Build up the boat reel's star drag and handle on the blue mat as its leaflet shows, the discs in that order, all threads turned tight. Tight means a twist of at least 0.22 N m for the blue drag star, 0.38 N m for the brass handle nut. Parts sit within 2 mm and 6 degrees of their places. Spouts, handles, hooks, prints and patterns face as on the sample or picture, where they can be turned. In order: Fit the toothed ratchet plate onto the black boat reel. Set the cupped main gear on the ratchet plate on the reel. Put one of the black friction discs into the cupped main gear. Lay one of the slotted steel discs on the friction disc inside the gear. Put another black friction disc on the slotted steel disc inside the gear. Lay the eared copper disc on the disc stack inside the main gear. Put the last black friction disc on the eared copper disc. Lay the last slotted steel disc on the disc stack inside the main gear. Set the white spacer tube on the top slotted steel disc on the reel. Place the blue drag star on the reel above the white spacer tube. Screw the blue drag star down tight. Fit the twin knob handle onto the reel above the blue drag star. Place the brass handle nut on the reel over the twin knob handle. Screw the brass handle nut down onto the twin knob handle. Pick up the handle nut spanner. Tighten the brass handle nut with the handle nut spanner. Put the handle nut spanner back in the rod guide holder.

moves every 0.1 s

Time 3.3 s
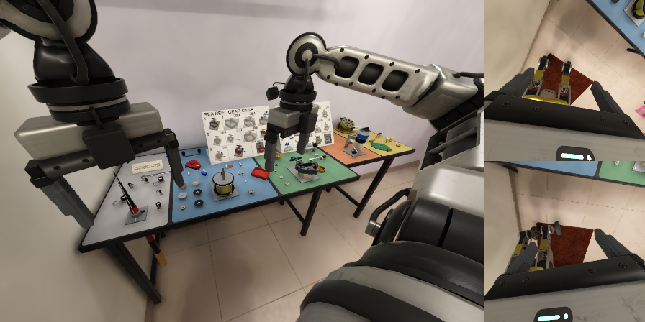C533 R528555334500600500578500562110e595518314 L462545293500600500578500562110e411497242 E461533

hold
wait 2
R501501500500501501500
R501501500499502501500
R501501500499502501500e502503499
R501502501499502502500e503501497
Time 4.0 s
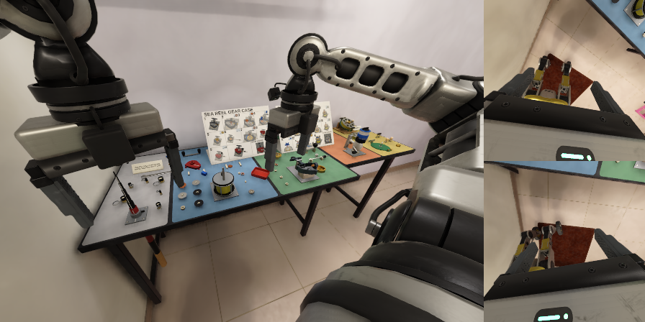C533 R528555334499600499580501560110e595519314 L462545293500600500578500562110e411497242 E461533

R502503500499502503500e503505497
R502503500498503503500
R501503500498503503500e502508499
R500504500497503503500
R499504499497503504500e503508498
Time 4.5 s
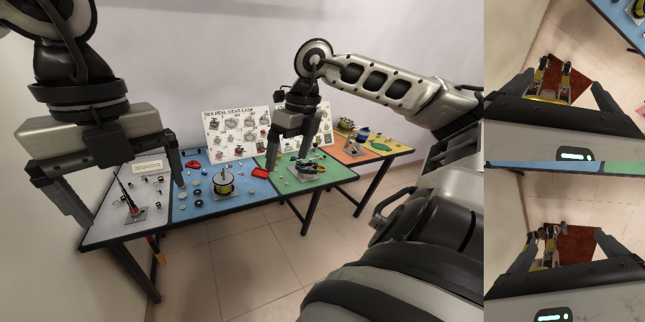C533 R529556334494600496582507557110e597524313 L462545293500600500578500562110e411497242 E461533

R498505499497503504500e504509498
R497505499497503504500e502511500
R495506499496503505500e501512501
R493506498496502505500
R491505497496501505500
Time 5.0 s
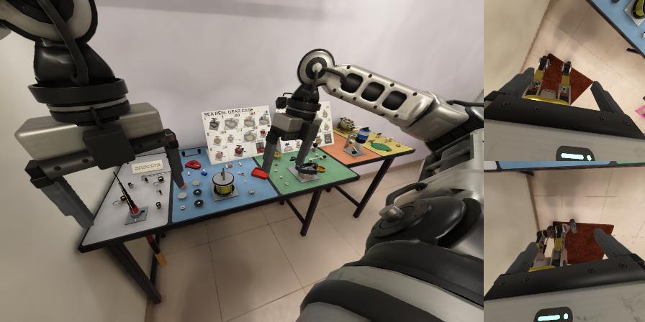C533 R526560333484598490584519551110e598530313 L462545293500600500578500562110e411497242 E461533

R490505497496501504500
R488505497496500505500e495512506
R485504496496499504500e492514508 Le500498500
R483503496497498504500e491512511
R481502495497498504500e490510511
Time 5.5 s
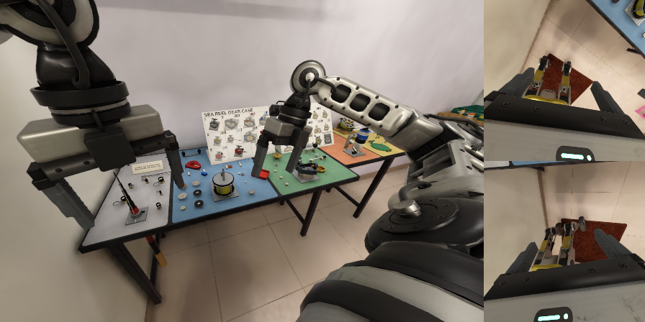C533 R521563331477596483582529549110e595537316 L462546293500600500578500562110e411498242 E461533

R481501494497497503500e488506512
R482501493497497502500e488503511
R481500493498497501500e487501512
R481499494499496501500e485499512
R482498494500495500500e483497513
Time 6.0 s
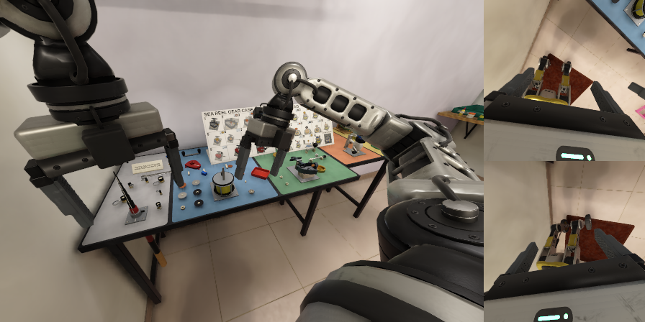C533 R510562328474594477578534553110e587538323 L462545293500600500578500562110e411497242 E461533

R483498493501496499500e484493512
R484497494501496498500e485491511
R486496494502496498500e486489510
R487497495503497497500e486486508 Le500499500
R489496496503497496500e486484507
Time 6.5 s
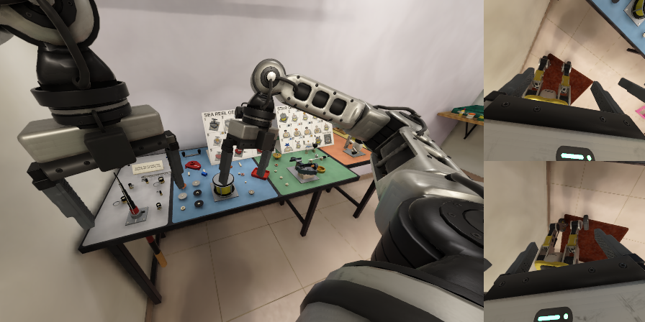C533 R500562324480595478574529560110e579534328 L462546293500600500578500562110e411497242 E461533

R491495498503498496500e486483506
R493496499504498496500e489483504
R494496500505499496500e491483503
R496496500505500496500e492481501
R497496501505500496500e493481500
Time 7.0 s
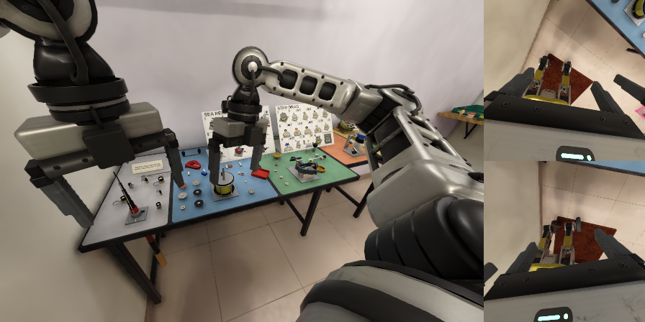C533 R497559324488598485575519564110e573523331 L462545293500600500578500562110e411497242 E461533

R499496502505500496500e493482499
R500496503505501496500e494482498
R500496504504501496500e495484498
R501496504504501497500e497485497
R502496503504502497500e498487497
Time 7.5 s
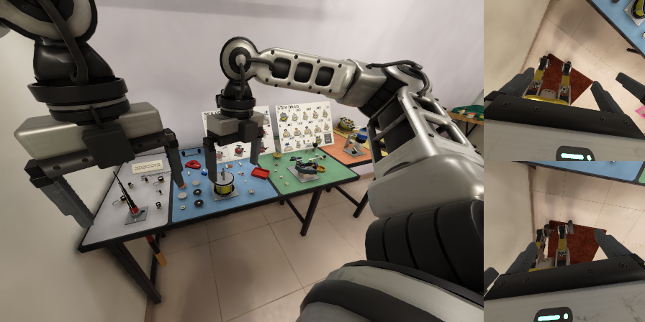C533 R497556326496600494577507564110e570514330 L462545293500600500578500562110e411497242 E461533

R502496503504502497500e497490498
R501497503503501498500e499490497
R501498503502501498500
R501498502502501498500
R501499501
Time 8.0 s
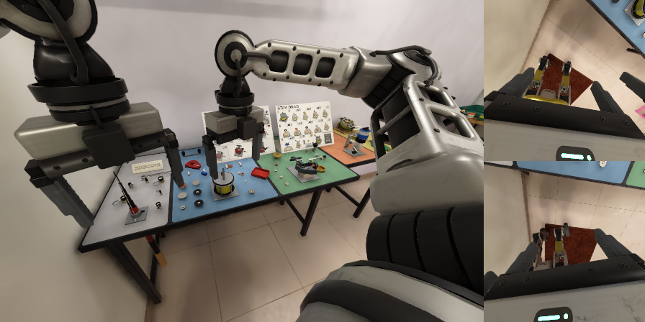C533 R497555327500600500578500562110e569510329 L462545293500600500578500562110e411497242 E461533

Re501496498
hold
hold
hold
B500500498
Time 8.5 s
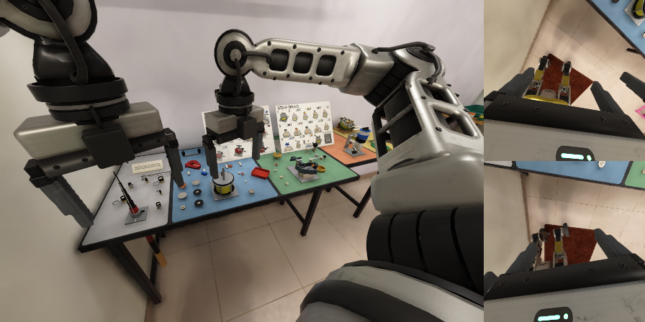C533 R497554327500600500578500562110e569508328 L462545293500600500578500562110e411497242 E461533

B500500491
B500500481
R501500500 B500500469
B500500458
R501500500 L501500500 B500500448
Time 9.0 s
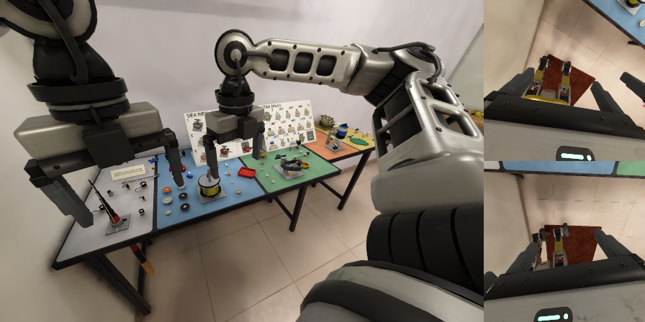C533 R498554327500600500578500562110e567509329 L462545293500600500578500562110e411497240 E461533

R501500500 B500500440
L501500501 B500500434
R501500500 B500500429
B500500425
B500500423
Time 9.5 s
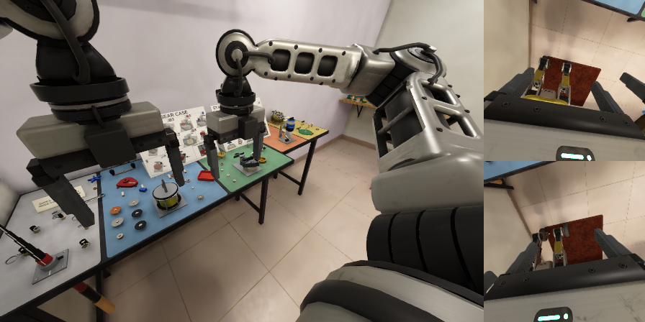C533 R498555327500600500578500562110e566509330 L462545293500600500578500562110e411497239 E461533

B500500423
R500500500 B500500426
B500500430
B500500435
B500500441
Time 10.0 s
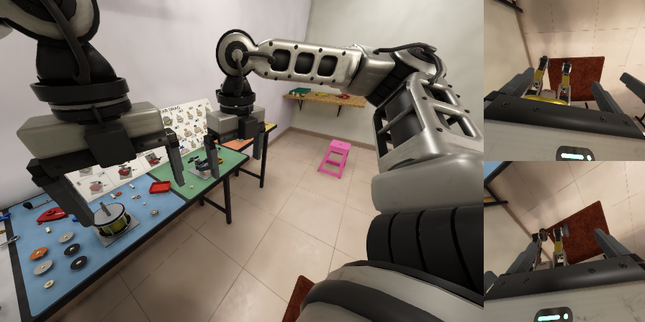C533 R498555327500600500578500562110e567509329 L462545293500600500578500562110e411497240 E461533

B500500450
R499500500 B500500460
L499500499 B500500470
B500500481
R499500500
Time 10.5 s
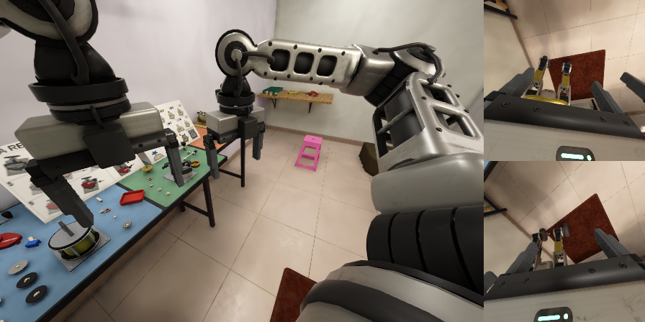C533 R498555327500600500578500562110e569509328 L462545293500600500578500562110e411497242 E461533

B505500501
B515500506
B526500509
L498501502 B536500513
B544501516
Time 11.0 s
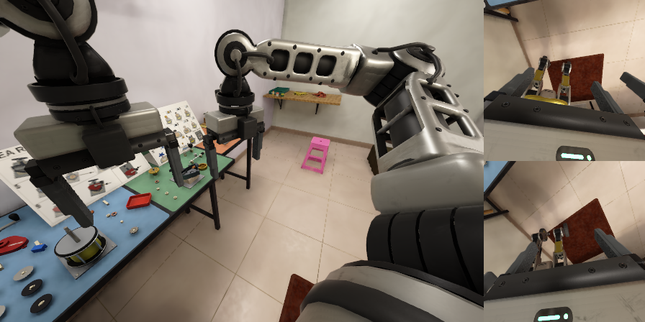C533 R498554327500600500578500562110e571509326 L462545293500600500578500562110e412497241 E461533

B551501518
B557501520
R499500501 B562501523
B566502524
B567502524
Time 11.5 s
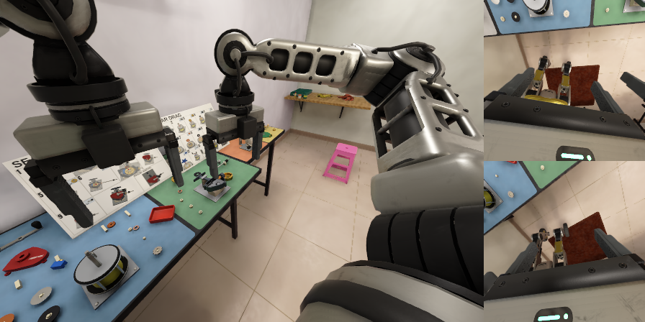C533 R497554327500600500578500562110e572509325 L462545292500600500578500562110e413497240 E461533

B566501524
B564501523
B560501522
B555501520
R500500499 B548501518
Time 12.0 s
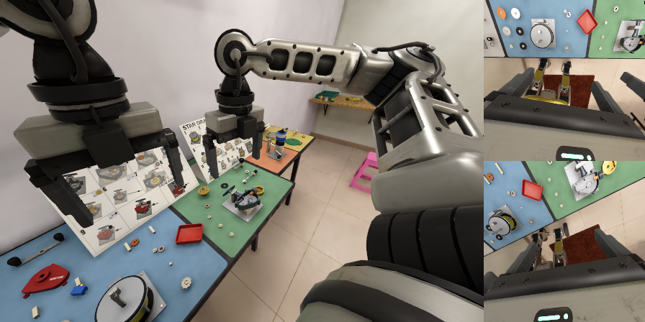C533 R498554327500600500578500562110e572508325 L462545292500600500578500562110e413497240 E461533

R501500499 B541501515
B532501511
B522500508
B511500504
hold
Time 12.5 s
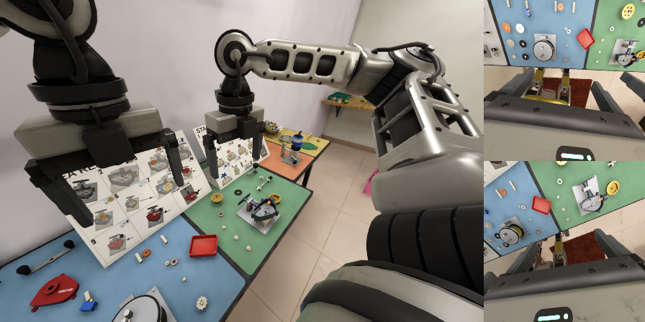C533 R498555327500600500578500562110e569509328 L462545292500600500578500562110e411497241 E461533

hold
hold
hold
hold
E508503
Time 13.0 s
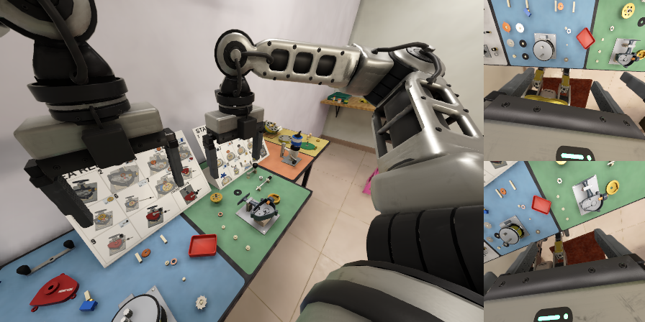C533 R498554327500600500579500562110e569509328 L462545293500600500578500562110e411497242 E461533

E531512
E564525
E595538
E615546
E619547
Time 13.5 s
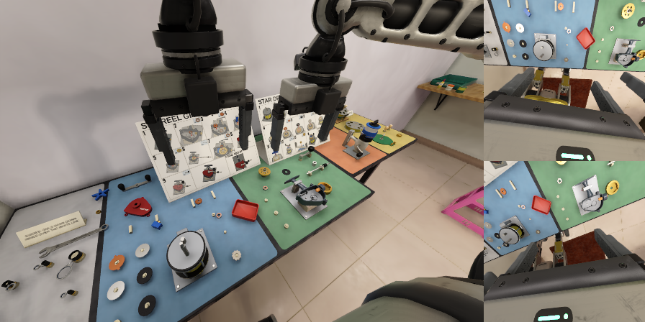C543 R539551321500600500597500525110e604505293 L492541304500600500597500525110e425493278 E485543

E604541
E574529
hold
hold
hold
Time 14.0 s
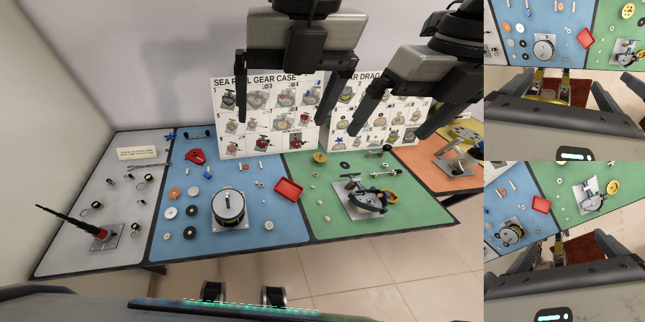C550 R566548306500600500600500493110e619502258 L516539304500600500600500493110e444491301 E504550

hold
hold
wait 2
R496506499500501500460 L494503501
R491513497500502500460 L487507503
R485523495500503500460 L476513507
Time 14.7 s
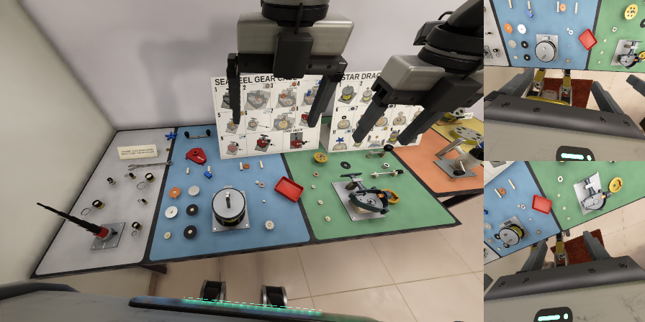C550 R563552305500600500600500490059e619503259 L512541305500600500600500493110e442492302 E504550

R479532493500504500472 L468518510
R474539491500506500500 L462522511
R472541491500506500500e490502520 L458524511
R472542491500506500500e487502523 L457524511
R472542490500506500500e485505526 L457524512
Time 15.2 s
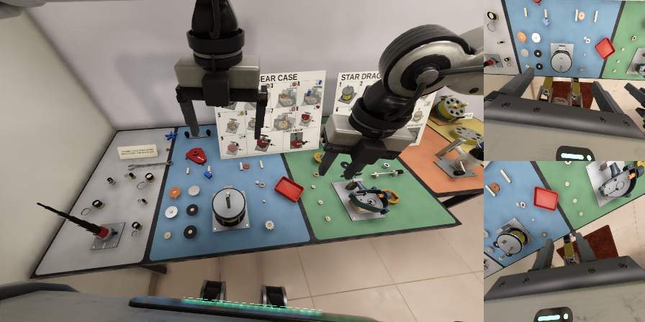C550 R549574300501600500598499480042e614505269 L490553311501600500600499493110e421500302 E504550

R473542490500506501500e481509528 L457524512
R473542491500506501500e477512530 L457524511
R472542491500506500500e473514532 L458524511
R472542490501506500500 L458524512
R472542491501506501500 L457524512e470515481
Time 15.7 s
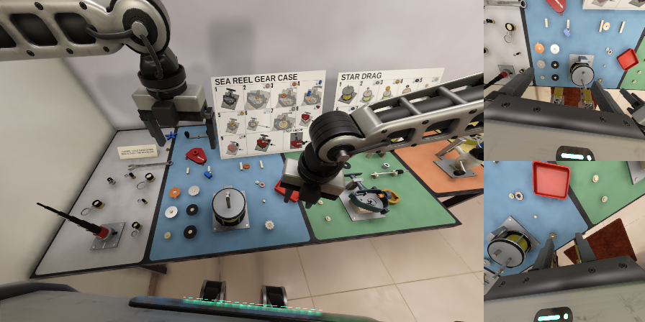C550 R535595295501600500595499470042e601512286 L469566317500600500600500493110e401510294 E504550

R473541491500506501500 L457523512e472513479
R474539491500506500500 L458523512
R477535492500505500500 L458524512
R483526495500504501500 L460522511
R490516496 L465520509
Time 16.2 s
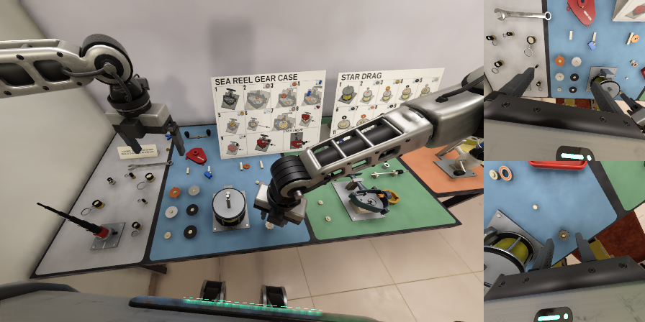C550 R522616291500600499592500460042e586526297 L444580324500600500600500493110e387519283 E504550

R495508498501501500500 L474514507
L483509505
R500500500500500500500 L492504502
hold
hold
hold
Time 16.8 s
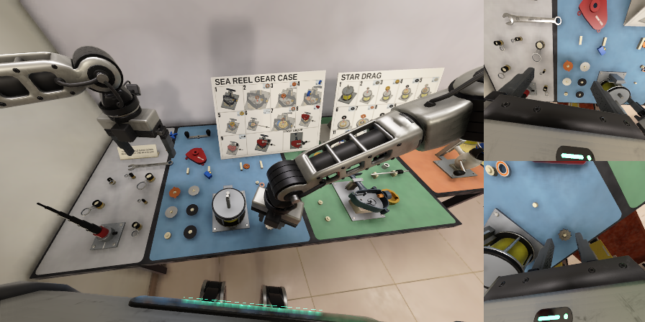C550 R521617290500600500592500460042e584527298 L438583326500600500600500493110e383521279 E504550

hold
R500503500500499500500
R501507500
R501510499500498500500
R500511499
R500510499
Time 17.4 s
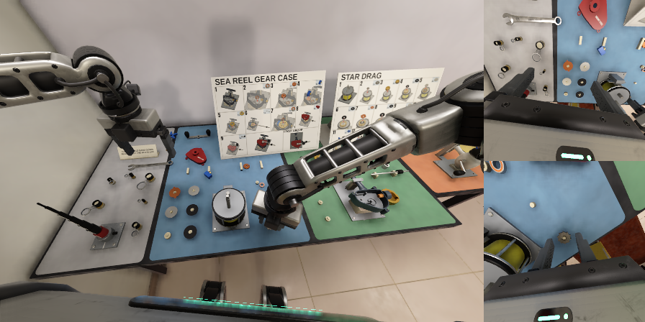C550 R521621290500600500592500462042e583530298 L438583326500600500600500493110e383521279 E504550

R500507500
R500504500
L500501500
hold
hold
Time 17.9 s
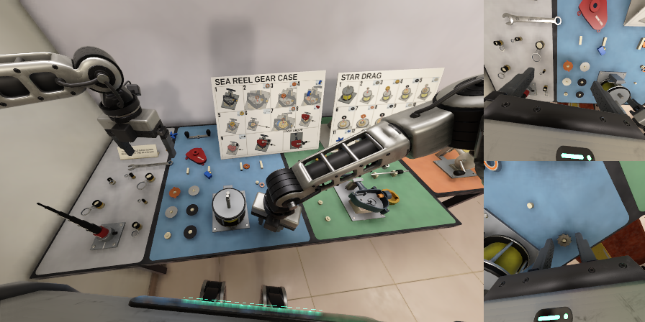C550 R521623290500600500592500462042e583531298 L438583326500600500600500493110e383521279 E504550

R500500500500500500460
R500500500500500500460
R500500500500500500460
hold
R500499500
R499493500
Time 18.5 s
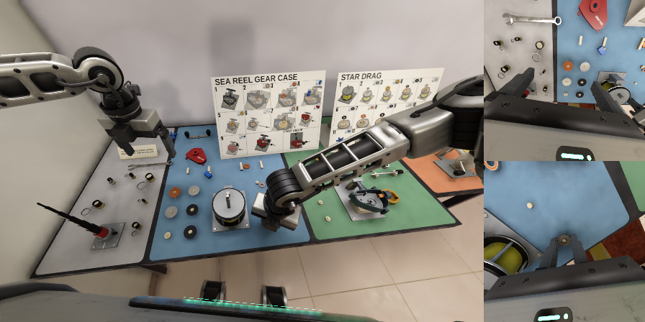C550 R521623290500600500592500462025e583531298 L438583326500600500600500493110e383521279 E504550

R497485501500501500500
R493473502500503500500
R488462503500505500500e496476501
R483457504499507500500e490471502
R479455505500509500500e488473502
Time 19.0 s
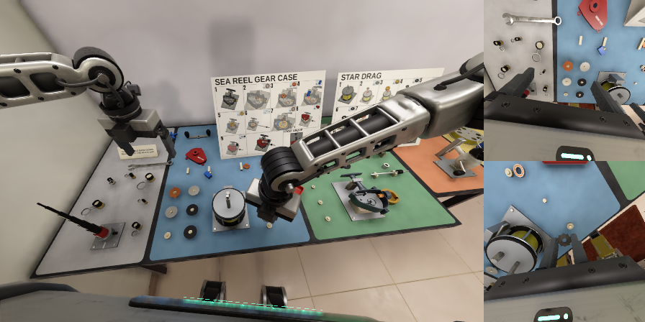C550 R516607291500600500589500455025e581521299 L438584326500600500600500493110e383522279 E504550

R477455505500510500500e485477501
R474457506500511500500
R469460507500513500500
R465467508500515500500
R466484508500515500500
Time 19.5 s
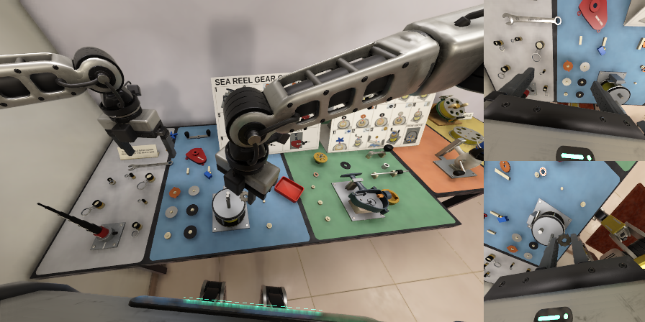C550 R500585295500600500577500436025e570510300 L438583326500600500600500493110e383521279 E504550

R469501507500513500500
R481511505500508500500
R493514502
R499509500500501501500
R500503500
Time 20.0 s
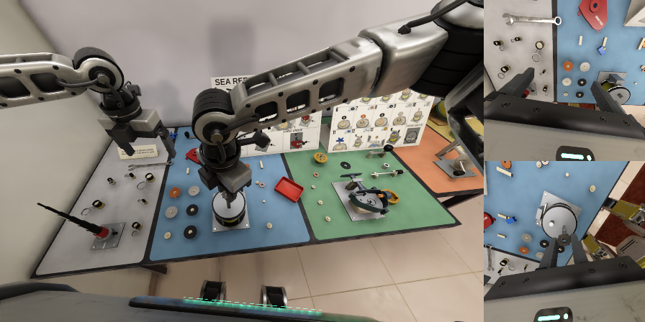C550 R491588297500600500568500426025e560513302 L438583326500600500600500493110e383521279 E504550

hold
hold
R500501500
R500503500
R500505500
R500505500
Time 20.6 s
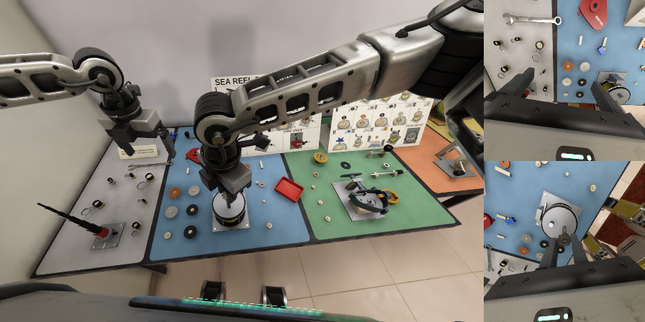C550 R491589297500600500567500426025e560513302 L438583326500600500600500493110e383521279 E504550

R500505500
R500505500
R500506500
R500506500
R500505500
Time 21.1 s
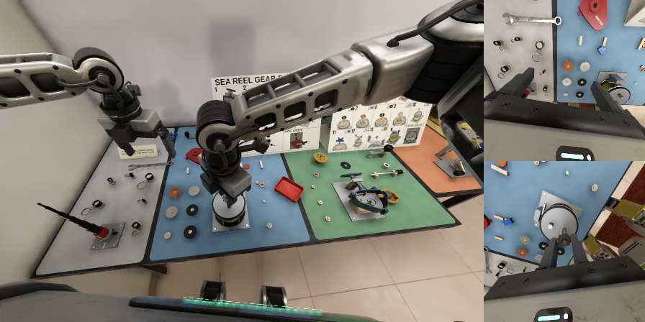C550 R491592297500600500567500426025e560515302 L438583326500600500600500493110e383521279 E504550

R500505500
R500506500
R500506500
R500505500
R500505500
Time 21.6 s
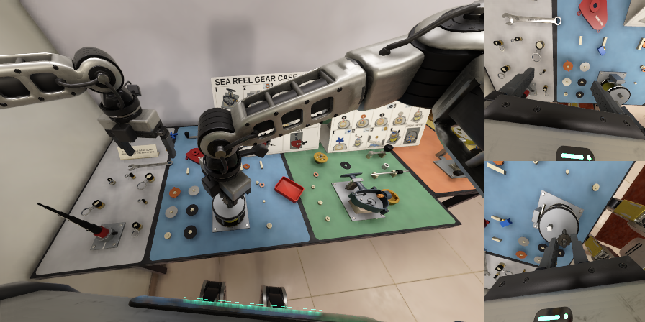C550 R491595297500600500567500426025e560517302 L438583326500600500600500493110e383521279 E504550

R500505500
R500506500e497500500
R500506500
R500505500
R500505500
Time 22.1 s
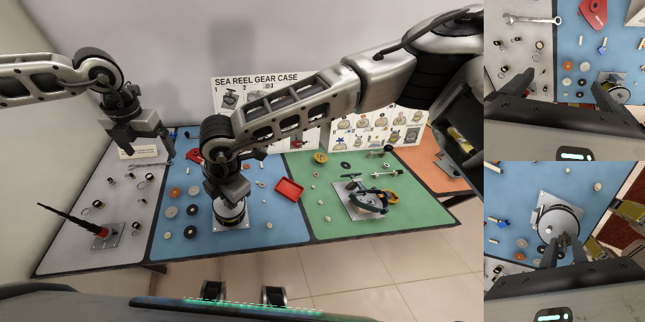C550 R491598297500600500567500426025e559518302 L438583326500600500600500493110e383521279 E504550

R500505500
R500506500
R500506500
R500505500
R500505500
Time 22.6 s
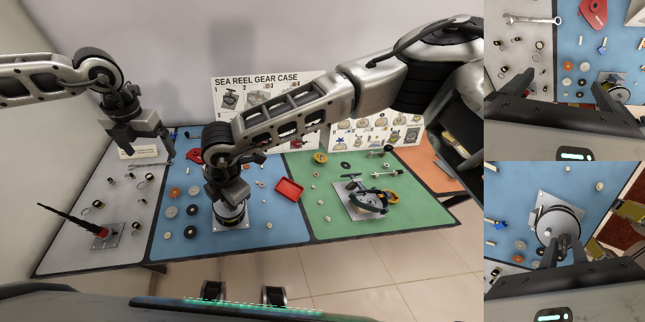C550 R491601297500600500567500426025e558519303 L438583326500600500600500493110e383521279 E504550

R500505500
R500506500
R500506500
R500505500
R500505500
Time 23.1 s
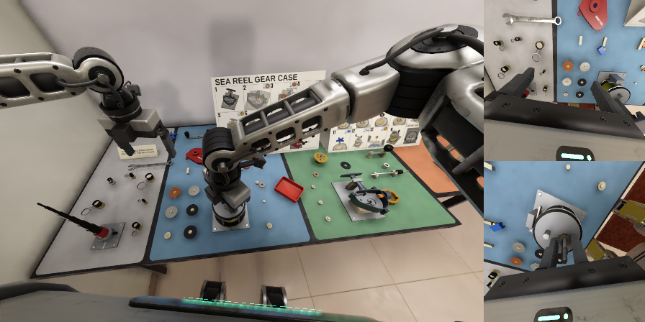C550 R491604297500600500567500426025e558521303 L438583326500600500600500493110e383521279 E504550

R500506500
R500504500
hold
R500501500
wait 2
R500501500500500500540
